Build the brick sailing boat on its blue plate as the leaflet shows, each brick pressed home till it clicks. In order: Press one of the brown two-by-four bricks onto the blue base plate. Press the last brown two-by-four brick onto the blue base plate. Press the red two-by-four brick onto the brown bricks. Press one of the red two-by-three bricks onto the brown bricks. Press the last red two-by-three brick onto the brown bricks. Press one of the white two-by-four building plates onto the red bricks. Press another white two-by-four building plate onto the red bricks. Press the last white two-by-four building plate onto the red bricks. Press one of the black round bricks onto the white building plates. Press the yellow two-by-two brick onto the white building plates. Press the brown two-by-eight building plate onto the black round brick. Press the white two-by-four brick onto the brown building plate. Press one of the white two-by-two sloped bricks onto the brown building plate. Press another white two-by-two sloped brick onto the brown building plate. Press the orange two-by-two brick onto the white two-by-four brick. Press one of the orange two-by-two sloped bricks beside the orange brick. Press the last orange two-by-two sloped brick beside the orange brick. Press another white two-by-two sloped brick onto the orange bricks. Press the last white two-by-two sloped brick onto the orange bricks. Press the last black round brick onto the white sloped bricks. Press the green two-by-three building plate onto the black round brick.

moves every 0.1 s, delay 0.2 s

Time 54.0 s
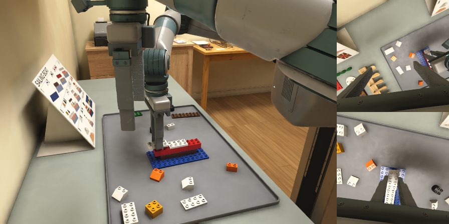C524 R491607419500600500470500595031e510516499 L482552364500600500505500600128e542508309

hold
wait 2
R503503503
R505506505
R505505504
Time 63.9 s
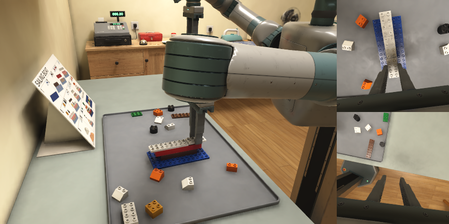C524 R529552549500600500469500595043e586512605 L523608428500600500469500595031e511524346

L502506499
L502511498
L502512498
hold
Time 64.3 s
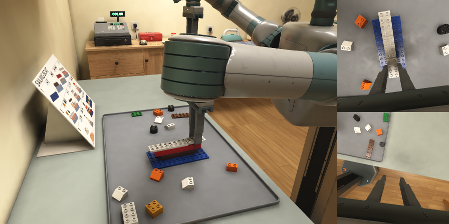C524 R529552549500600500469500595043e586512605 L523609429500600500469500595031e511524347

hold
hold
L502504498
L502500498500500499512
hold
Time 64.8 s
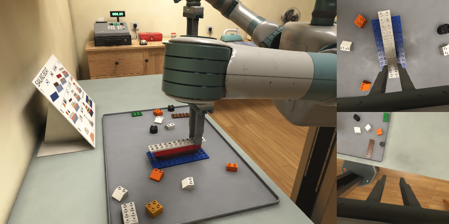C524 R529552549500600500469500595043e586512605 L523609429499600500469500595031e510525347

L502499498
L502498499
L501496500500501500500
L497485504500502500500
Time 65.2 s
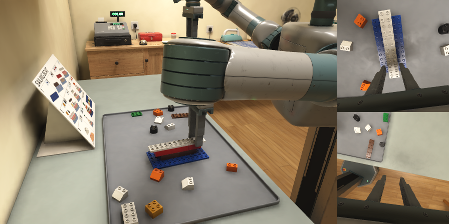C524 R528552549500600500469500595043e586512605 L523610429500600500469500595043e511525346

L490474510500504500500
L477473522500507500500
L465482534500511500500
L457494542500514500500
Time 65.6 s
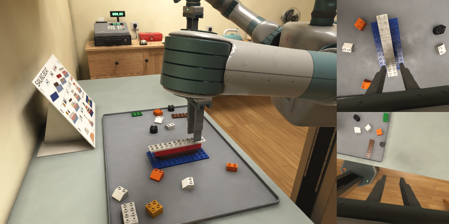C524 R529552549500600500469500595043e587512605 L521604431500600500471500596043e511523347

L454502545500515500500
L454507545501516501500e486511546
L454510545501516501500e488511546
L455513543501515501500
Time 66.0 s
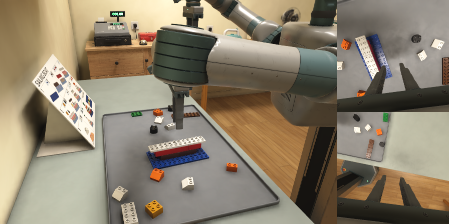C524 R529552550500600500469500595043e587512605 L506602445501600499487501599043e507522360

L457516541501514501500
L464517534501512502500
L474516525500509502500
L485510513
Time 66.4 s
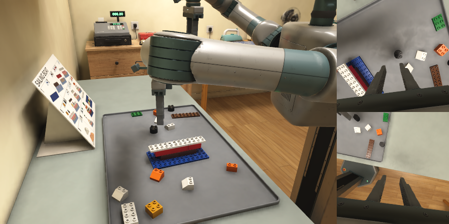C524 R529552550500600500469500595043e586512605 L491607461501600500505500600043e503526375

L494505505
hold
hold
hold
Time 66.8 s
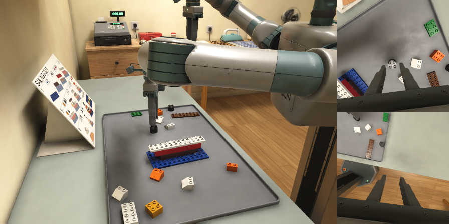C524 R529552549500600500469500595043e586512605 L486610466500600499511501599043e502530383

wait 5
L500512498
L500524497501500500500
L500529497
L501523498
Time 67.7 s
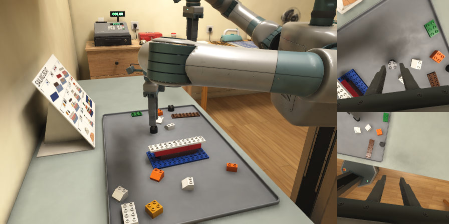C524 R529552549500600500469500595043e586512605 L486611466500600500511500599043e502531383

L501513499
hold
L501501499
L501499499500500500460
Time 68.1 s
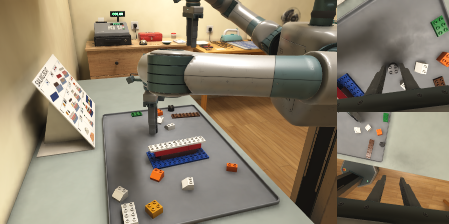C524 R529552549500600500469500595043e586512605 L485620465500600500511500599043e502537383

L501499499500500500460
L501499499500500500463
hold
L501497498
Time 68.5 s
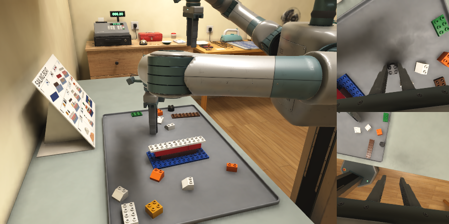C524 R529552549500600500469500595043e586512605 L486620465500600500511500599031e502537383

L505489491500498500500e501491492
L510480481500495500500e502484483
L518474468500491500500
L523473458500488500500
L527474452500486499500
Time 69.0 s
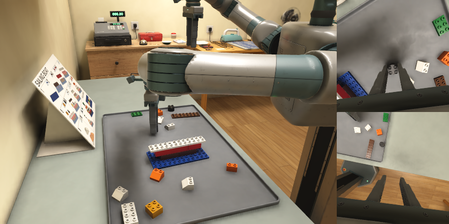C524 R529552550500600500469500595043e586512605 L487617463500600500509500600031e502534380

L528475449500485499500
L529477448500484499500e515483450
L529480448499484499500e517483451
L529484448499484499500
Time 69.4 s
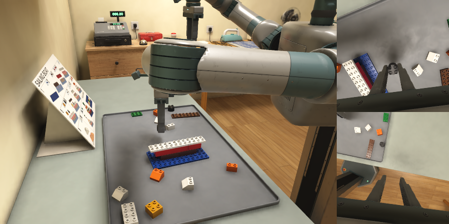C524 R529552549500600500469500595043e587512605 L495609448499600501493499600031e505528364

L528489450499485499500
L522499461500489499500
L515507474500493499500
L507509487
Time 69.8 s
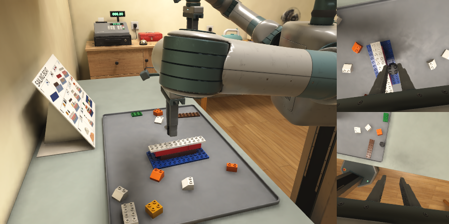C524 R529552549500600500469500595043e587512605 L504603430499600500475499597031e511522346

hold
hold
hold
hold
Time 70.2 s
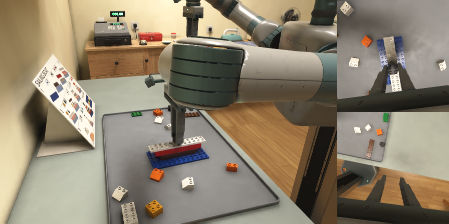C524 R529552550500600500469500595043e587512605 L507605424500600500469500595031e514524340

L503504500
L503507501
L501506500
L498502498500500501500
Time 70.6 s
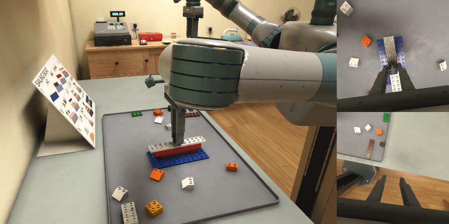C524 R529552549500600500469500595043e587512605 L508606424501600500469500595031e513525340

L500500498
L502500498
L501500500
L499500501
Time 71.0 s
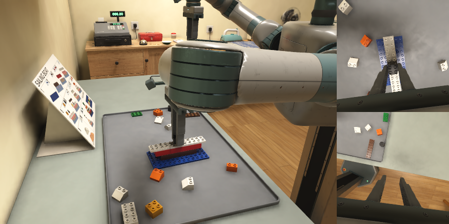C524 R529552550500600500469500595043e587512605 L508607424500600500469500595031e513525340

L500500500
L501502499
L501505499
L501509498
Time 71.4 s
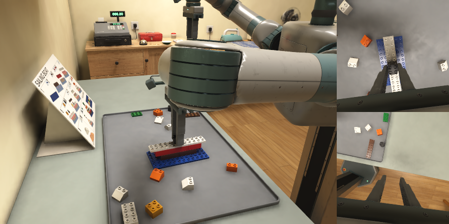C524 R529552549500600500469500595043e587512605 L507607424500600500469500595031e513525340

hold
L501507499
hold
hold
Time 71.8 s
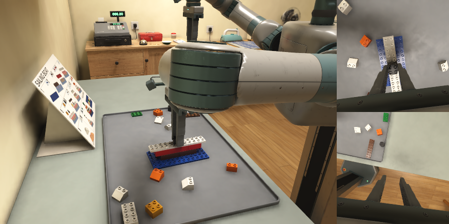C524 R529552549500600500469500595043e587512605 L507607424499600500469500595031e513526340

L501503499
L501500499500500499513
hold
L501499499
hold
L501495498
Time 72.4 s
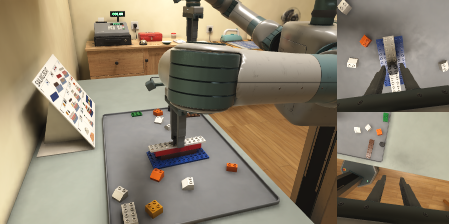C524 R529552549500600500469500595043e587512605 L507608424500600500469500595044e513526340

L500482496500499501500
L499468490500498501500e509479491
L494462475500496501500e518476476
L490467457500493500500
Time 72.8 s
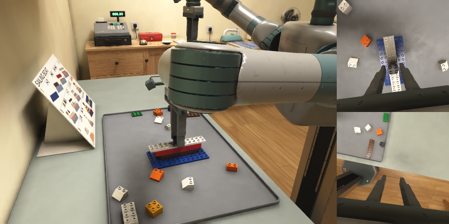C524 R529552549500600500469500595043e587512605 L507606424500600500469500595044e513525340

L486480442500490499500
L484494435500489499500
L483506433500488500500
L483513433500488500500
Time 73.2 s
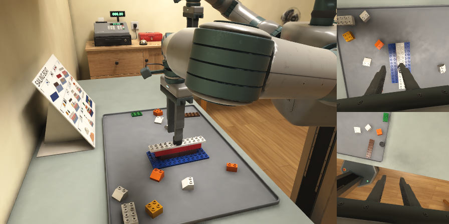C524 R529552550500600500469500595043e587512605 L504595412500600500462500592044e521519329

L484518434500488500500e534516461
L485521436499489500500
L485524438499489501500
L486525441499490501500
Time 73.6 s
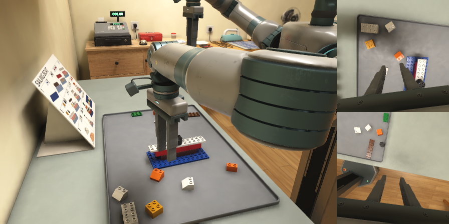C524 R529552549500600500469500595043e587512605 L497599386501600501448500585044e536525309

L488524451499492501500
L491521463499494500500
L495514479
hold
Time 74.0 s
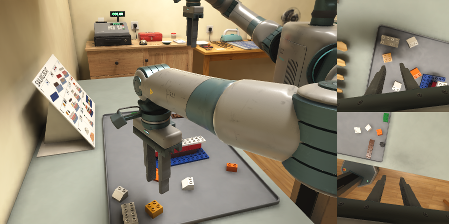C524 R529552549500600500469500595043e587512605 L492607369500600501439500579044e544530301

hold
L501499500
hold
hold
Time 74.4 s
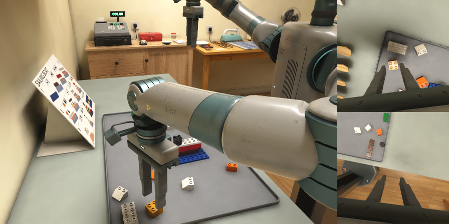C524 R529552549500600500469500595043e587512605 L490610363500600500437500577044e546532300

hold
hold
L501499501
hold
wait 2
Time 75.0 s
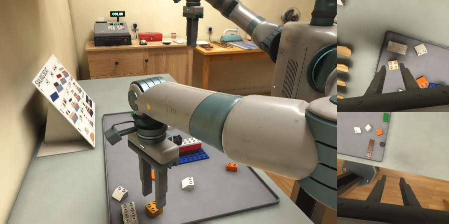C524 R529552549500600500469500595043e586512605 L490610364500600500437500577044e546532300

L501512500
L500524501501499500500e496508502
L501529500e496510502
L500523500e496506502
L501514500e498504501
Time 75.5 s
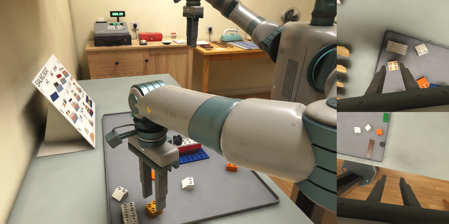C524 R529552549500600500469500595043e587512605 L490614364500600500437500577044e545534300

L501505500500500501500e499502501
Le499502501
L501498500500500500460
L501499500500500500460
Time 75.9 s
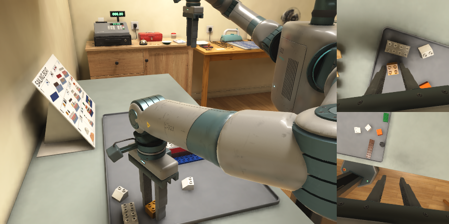C524 R529552549500600500469500595043e587512605 L490620364500600501436500577044e544535300

L501500500500500500468
hold
L501498501
L505488509500501500500
